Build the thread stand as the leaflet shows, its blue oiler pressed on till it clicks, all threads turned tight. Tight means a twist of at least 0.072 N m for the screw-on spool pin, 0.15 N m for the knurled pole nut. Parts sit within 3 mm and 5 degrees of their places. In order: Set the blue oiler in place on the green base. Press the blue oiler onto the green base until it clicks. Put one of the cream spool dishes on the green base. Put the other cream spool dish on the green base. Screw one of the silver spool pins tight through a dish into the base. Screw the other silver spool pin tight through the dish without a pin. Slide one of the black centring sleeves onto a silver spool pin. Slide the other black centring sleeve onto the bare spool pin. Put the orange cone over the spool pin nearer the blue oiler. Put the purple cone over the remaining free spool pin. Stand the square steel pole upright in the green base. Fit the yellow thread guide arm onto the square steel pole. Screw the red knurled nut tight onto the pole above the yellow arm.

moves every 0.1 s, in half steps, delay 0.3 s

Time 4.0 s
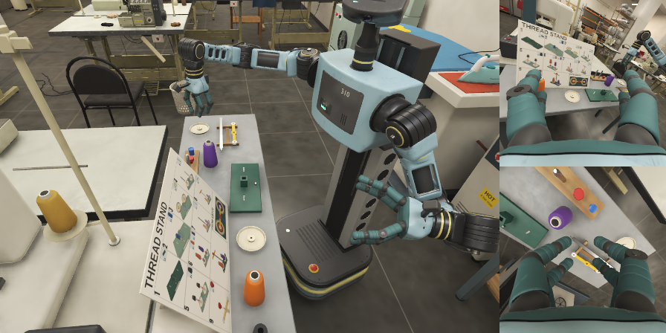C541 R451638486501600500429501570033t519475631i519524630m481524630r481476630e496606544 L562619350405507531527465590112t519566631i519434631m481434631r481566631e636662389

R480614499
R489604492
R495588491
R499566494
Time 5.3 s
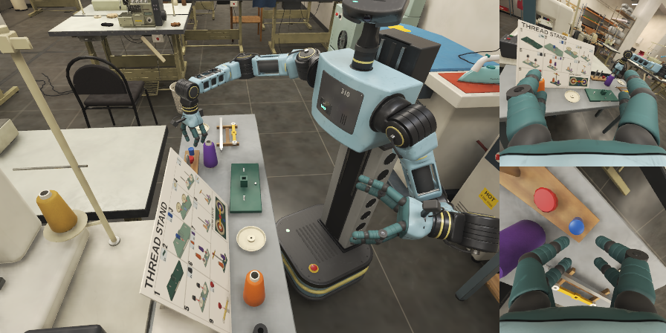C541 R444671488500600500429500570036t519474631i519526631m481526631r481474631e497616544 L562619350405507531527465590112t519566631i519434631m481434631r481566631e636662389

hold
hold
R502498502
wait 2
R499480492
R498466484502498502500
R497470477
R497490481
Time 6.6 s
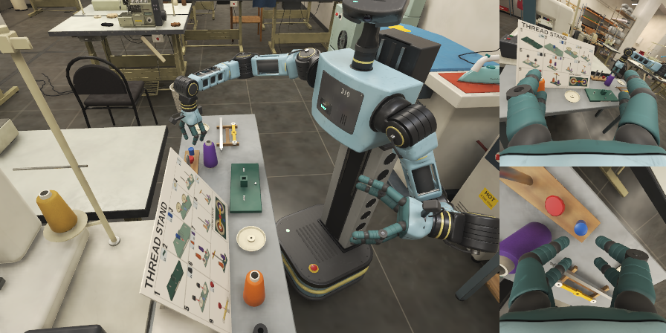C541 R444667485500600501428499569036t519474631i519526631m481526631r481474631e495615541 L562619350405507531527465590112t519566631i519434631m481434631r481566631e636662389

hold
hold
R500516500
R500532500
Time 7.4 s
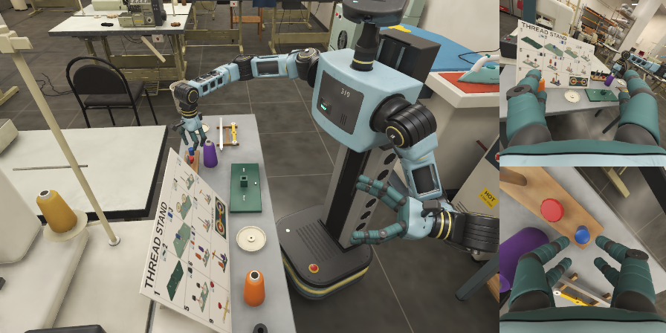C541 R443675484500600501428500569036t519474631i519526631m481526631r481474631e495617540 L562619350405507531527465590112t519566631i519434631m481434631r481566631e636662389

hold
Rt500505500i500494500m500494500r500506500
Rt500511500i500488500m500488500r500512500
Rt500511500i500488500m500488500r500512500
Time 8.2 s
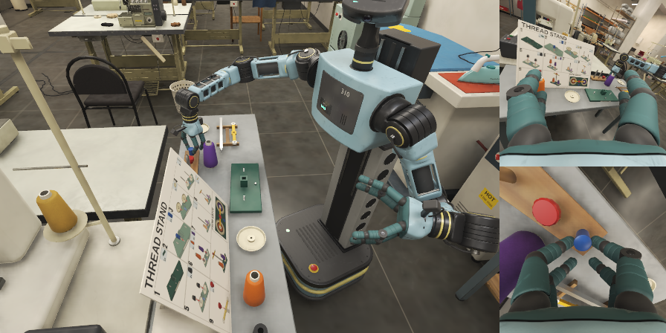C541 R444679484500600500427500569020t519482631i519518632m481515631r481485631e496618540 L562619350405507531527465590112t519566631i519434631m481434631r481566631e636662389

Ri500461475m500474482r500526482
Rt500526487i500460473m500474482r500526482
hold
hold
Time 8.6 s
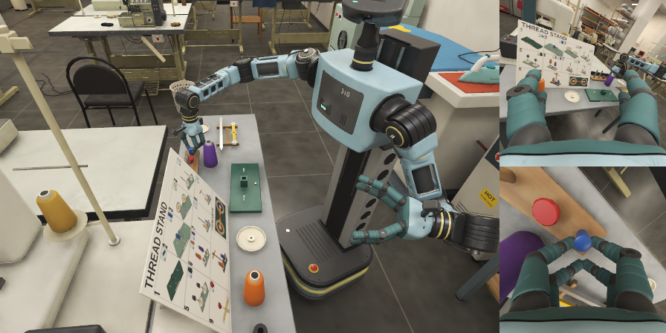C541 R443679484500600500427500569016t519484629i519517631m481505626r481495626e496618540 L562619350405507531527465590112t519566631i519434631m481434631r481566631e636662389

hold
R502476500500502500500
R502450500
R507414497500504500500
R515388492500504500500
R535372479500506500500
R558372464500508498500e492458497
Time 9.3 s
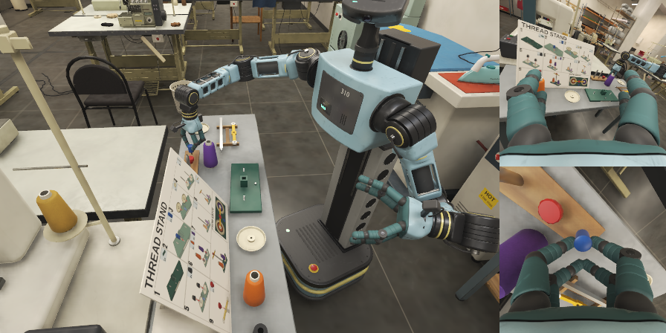C541 R444669484499600500429499570016t519484629i519517631m481505626r481495626e495616541 L561619350405507531527465590112t519566631i519434631m481434631r481566631e636662389

R585394442500508498500
R608420427500508498500
R623454417500508498500
R630478412500510498500e485490462
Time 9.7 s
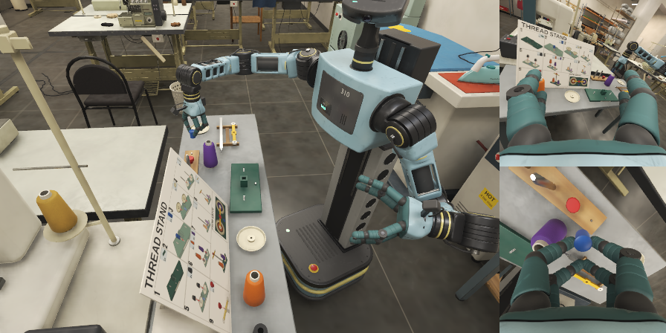C541 R452650478499600500431499573016t519484629i519517631m481505626r481495626e494609541 L562619350405507531527465590112t519566631i519434631m481434631r481566631e636662389

R634500410500510498500e484490455
R634516410500510498500
R632532412498510498500
R630546414498508498500
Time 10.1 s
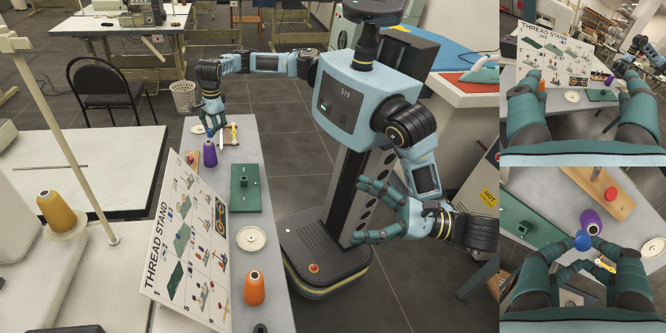C541 R474644463499600501435499576016t519484629i519517631m481505626r481495626e492608535 L562619350405507531527465590112t519566631i519434631m481434631r481566631e636662389

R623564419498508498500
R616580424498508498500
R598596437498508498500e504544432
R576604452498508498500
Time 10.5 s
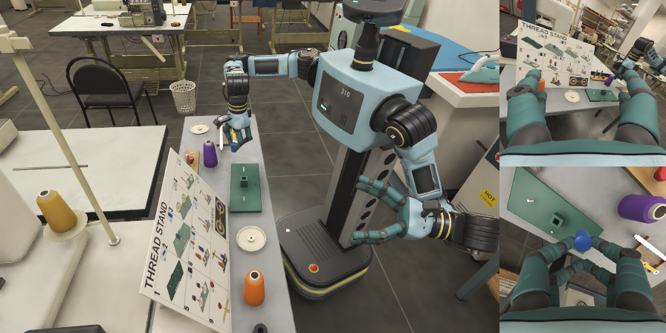C541 R496651448499600501439499580016t519484629i519517631m481505626r481495626e490611522 L562619350405507531527465590112t519566631i519434631m481434631r481566631e636662389

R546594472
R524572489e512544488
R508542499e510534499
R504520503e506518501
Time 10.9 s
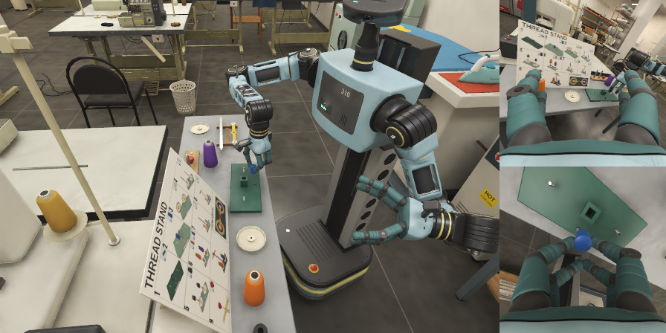C541 R509668438500600501443499582016t519484629i519517631m481505626r481495626e491619512 L562619350405507531527465590112t519566631i519434631m481434631r481566631e636662389

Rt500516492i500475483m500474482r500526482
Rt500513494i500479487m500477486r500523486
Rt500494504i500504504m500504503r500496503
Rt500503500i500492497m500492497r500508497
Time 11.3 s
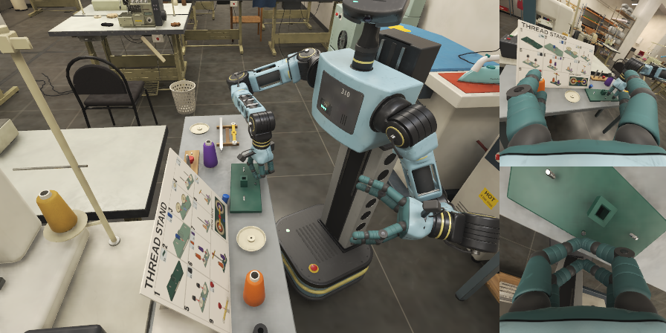C541 R510674438500600500443500582000t519494626i519503625m481505626r481495626e492623512 L562619350405507531527465590112t519566631i519434631m481434631r481566631e636662389

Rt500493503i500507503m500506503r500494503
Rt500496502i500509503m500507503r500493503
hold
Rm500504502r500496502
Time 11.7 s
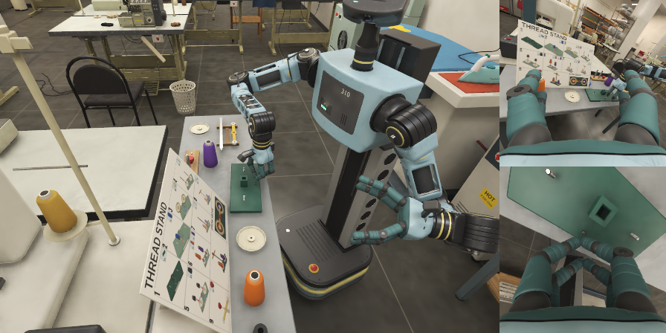C541 R511674438500600500443500582000t519491629i519504628m481506628r481494628e492623512 L562619350405507531527465590112t519566631i519434631m481434631r481566631e636662389

Rt500500501i500502501
hold
hold
hold
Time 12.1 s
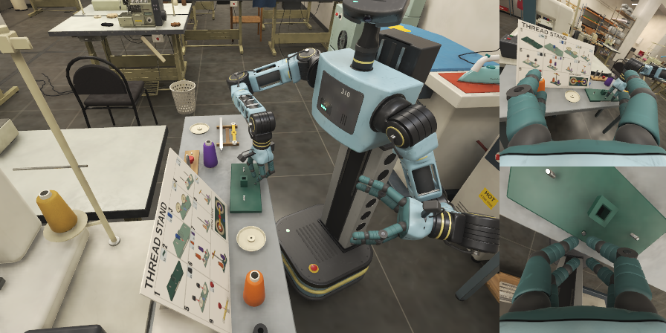C541 R511674438500600500443500582010t519487631i519513631m481513631r481487631e492623512 L562619350405507531527465590112t519566631i519434631m481434631r481566631e636662389

hold
hold
hold
hold
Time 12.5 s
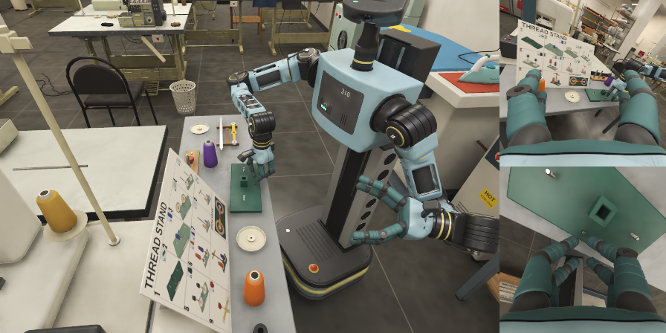C541 R511674438500600500443500582010t519487631i519513631m481513631r481487631e492623512 L562619350405507531527465590112t519566631i519434631m481434631r481566631e636662389

hold
hold
hold
hold
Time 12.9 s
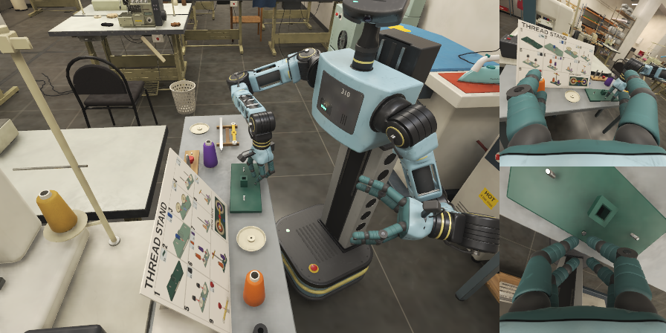C541 R511674438500600500443500582010t519487631i519513631m481513631r481487631e492623512 L562619350405507531527465590112t519566631i519434631m481434631r481566631e636662389

R495476505498494502500t500489500i500511500m500510500r500490500
R489452508495484505500m500511500r500489500
R478418513490464513500
R466396513485446518500
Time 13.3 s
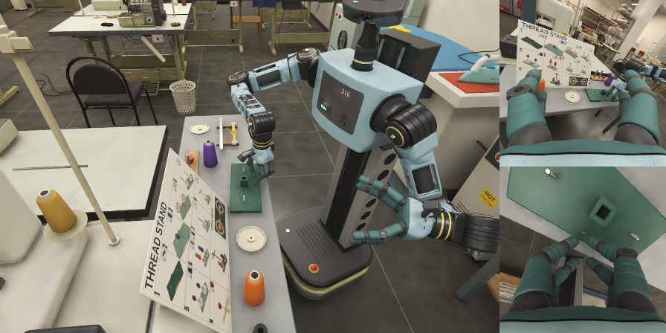C541 R510673438500600500443500582013t519485631i519514631m481514631r481486631e492623512 L562619350405507531527465590112t519566631i519434631m481434631r481566631e636662389

R452382509481430521500
R439384503475420523500
R417408490471414520500
R396440481467412518500e507486566
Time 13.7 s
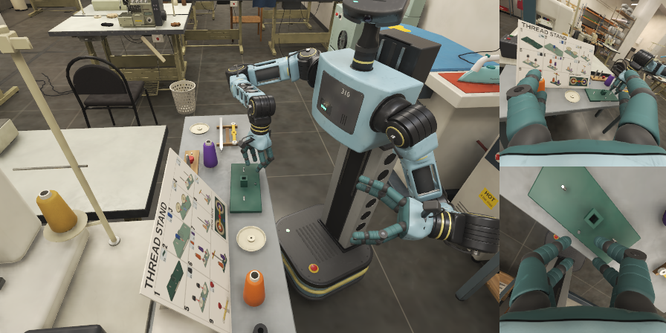C541 R505657439492599491422499563031t519476631i519524631m481524631r481476631e490615517 L562619350405507531527465590112t519566631i519434631m481434631r481566631e636662389

R379478472464412513500e510504556
R371506469460410508500
R370532465457410502500
R374552464458410498500
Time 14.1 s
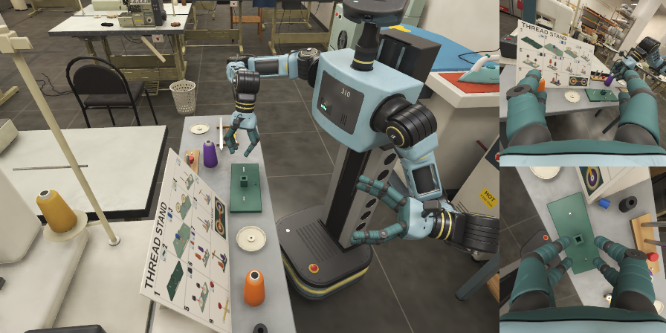C541 R488644436493594468401498515032t519476631i519524631m481524631r481476631e490611527 L562619350405507531527465590112t519566631i519434631m481434631r481566631e636662389

R391578456458414494500
R416598450463418491500
R456608451467426487500
R492604456474438486500
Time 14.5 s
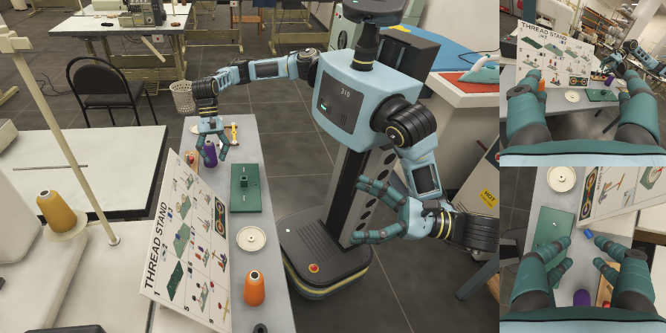C541 R465653427522582448411496455032t519476631i519524631m481524631r481476631e491618524 L561619350405507531527465590112t519566631i519434631m481434631r481566631e636662389

R514584472483456490500
R519560482491474495500
R513534494496488499500
hold
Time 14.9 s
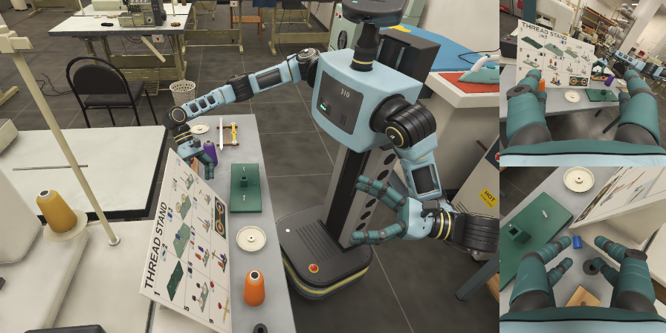C541 R463670420547572449432494427032t519476631i519524631m481524631r481476631e493624501 L562619350405507531527465590112t519566631i519434631m481434631r481566631e636662389

hold
R502500502500500500500
hold
hold
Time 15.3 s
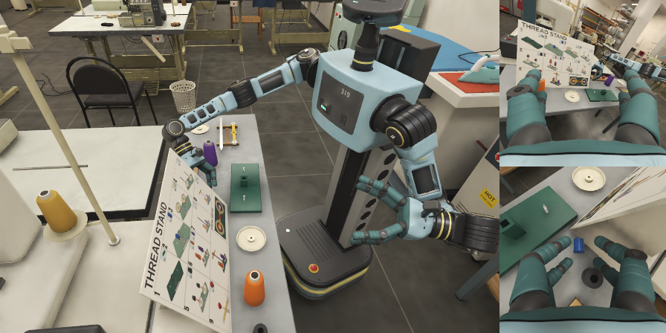C541 R464673420549571450434493425032t519476631i519524631m481524631r481476631e495625497 L562619350405507531527465590112t519566631i519434631m481434631r481566631e636662389

R508508497
R515516494
R521522493
R521524493
R522524491500498500500
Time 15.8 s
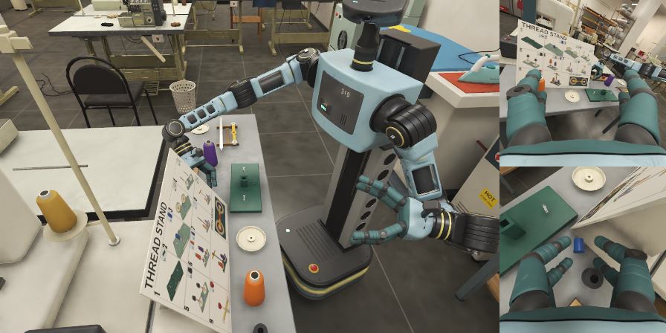C541 R464674419549571450434493425032t519476631i519524631m481524631r481476631e495625497 L562619350405507531527465590112t519566631i519434631m481434631r481566631e636662389

R522524491
R519522493
R517518494
R510512497
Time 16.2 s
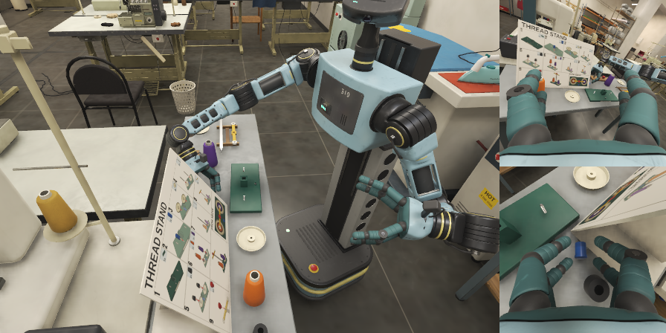C541 R468678417550571450435493425032t519476631i519524631m481524631r481476631e496628497 L562619350405507531527465590112t519566631i519434631m481434631r481566631e636662389

hold
hold
R502498502t500507500i500494500m500494500r500506500
Rt500503500i500498500m500498500r500502500
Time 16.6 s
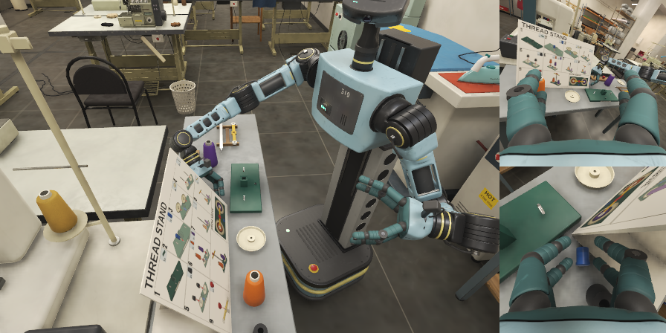C541 R470681416550571451435493424032t519476631i519524631m481524631r481476631e497629497 L562619350405507531527465590112t519566631i519434631m481434631r481566631e636662389

Rt500507498i500490497m500489497r500511497
Rt500506500i500495500m500495500r500505500
Rt500505500
Rt500503501i500498502m500502501r500498501
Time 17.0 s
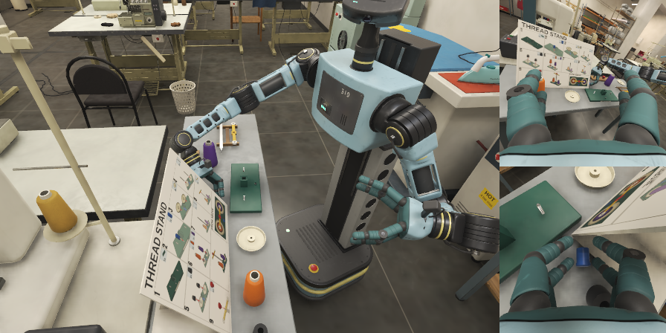C541 R470681416550571451435493424025t519480631i519521631m481521631r481479631e497630497 L562619350405507531527465590112t519566631i519434631m481434631r481566631e636662389

Rt500502500i500497501
Rt500505498i500494498m500491497r500509497
Rt500511495i500484493m500480493r500520493
Rt500515492i500478488m500473488r500527488
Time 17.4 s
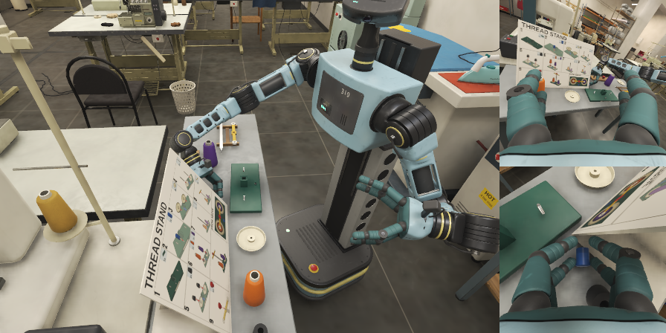C541 R470681416550571451435493425012t519486631i519515631m481520631r481480631e497629497 L562619350405507531527465590112t519566631i519434631m481434631r481566631e636662389

Rt500511495i500482491
Rt500505498i500492496m500479491r500521491
Rt500498501i500502500m500489496r500511496
Rt500494503i500508503m500495499r500505499
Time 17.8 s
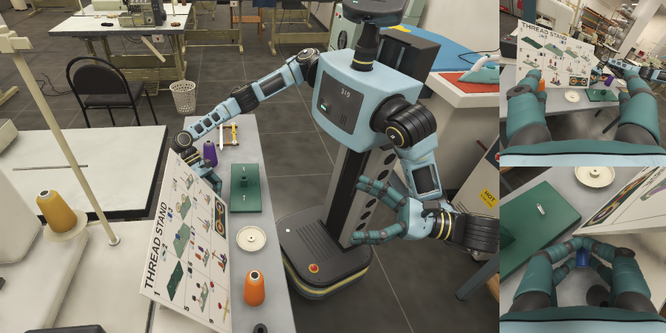C541 R470681416550571451435493424000t519493628i519507627m481517631r481483631e497630497 L562619350405507531527465590112t519566631i519434631m481434631r481566631e636662389

Rt500495502
Rt500499500i500502500m500491497r500509497
R502500502t500506497i500491496m500482493r500517493
Rt500512495i500483492m500475489r500525489
Rt500511495i500484492m500475488
Rt500505498i500492496m500479491r500521491
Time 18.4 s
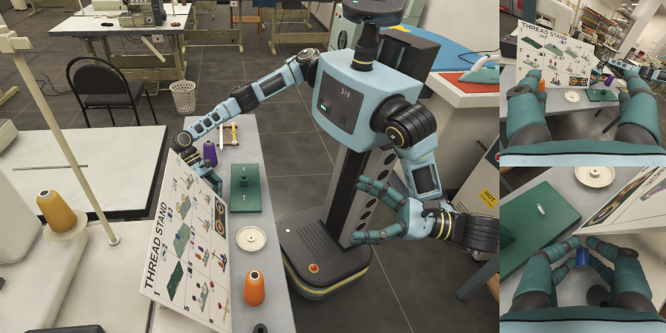C541 R470681416550571451435493424000t519493628i519507627m481517631r481483631e497629497 L562619350405507531527465590112t519566631i519434631m481434631r481566631e636662389

Rt500498501i500502501m500489496r500511496
Rt500494503i500508503m500495499r500505499
Rt500494502
Rt500498500i500502500m500491497r500508497
Rt500505498i500492497m500484494r500516494
Rt500511495i500484493m500476490r500523490
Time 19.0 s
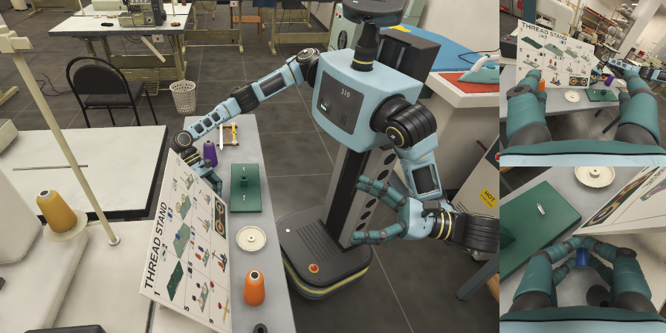C541 R470681416550571451435493424005t519490630i519511629m481518631r481483631e497629497 L562619350405507531527465590112t519566631i519434631m481434631r481566631e636662389

Rt500511495i500484492m500475488r500524489
Rt500507496i500489494m500476489
Rt500501500i500498499m500485494r500515494
Rt500494502i500508503m500495498r500505498
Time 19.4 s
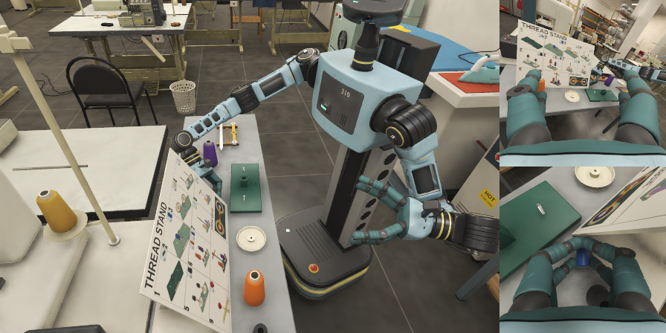C541 R470681416550571451435493424000t519494628i519505627m481517631r481483631e497629497 L562619350405507531527465590112t519566631i519434631m481434631r481566631e636662389

Ri500508503
hold
R499498504t500503499i500496498m500486495r500513495
R491484509t500510496i500485493m500478491r500522491
R480468515500500502500t500512495i500482491m500475489r500525489
R468448524505496507500i500487493m500475489
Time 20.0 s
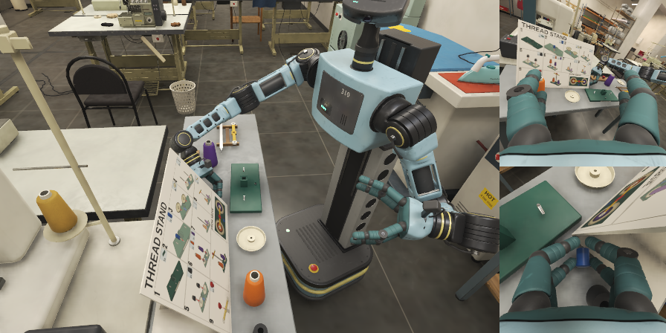C541 R470681416550571451435493424008t519488629i519512629m481518631r481483631e497629497 L562619350405507531527465590112t519566631i519434631m481434631r481566631e636662389

R463430533512492516500t500502499i500497499m500484494r500516494
R471408548522484529500t500495502i500507503m500494498r500506498e473438533
R487390563530478543500t500494502i500508503m500495499r500505499e468430556
R524388574535472553500e470432581
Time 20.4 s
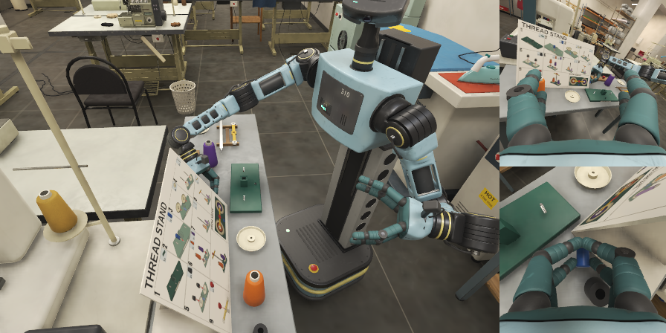C541 R466675419549573452436493424000t519494628i519505626m481517631r481484631e495625498 L562619350405507531527465590112t519566631i519434631m481434631r481566631e636662389

R562400576538470558500t500503499i500496498m500486495r500513495e481440588
R597422569536470562500t500510495i500485493m500477490r500522490e489450579
R619442558533470563500t500512494i500482491m500474488r500525488e494454556
R631462545531470565500t500509496i500487493
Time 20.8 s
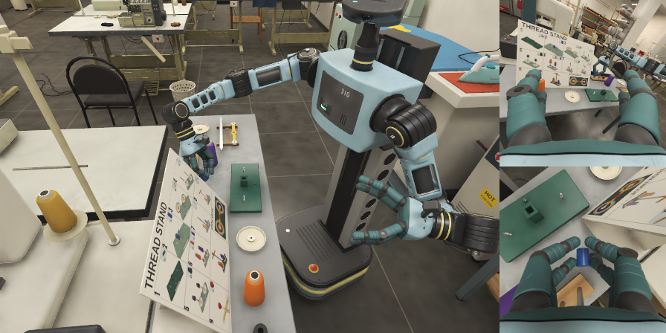C541 R465658430531591472449492415007t519488630i519512629m481518631r481483631e490614511 L562619350405507531527465590112t519566631i519434631m481434631r481566631e636662389

R637478532529470567500t500502500i500497499m500484494r500516494
R641500514525470568500t500495503i500507503m500494498r500506498e497460453
R640522498521470568500t500494502i500508503m500495498r500505498e503442409
R624560483517470567500r500505498e517428371
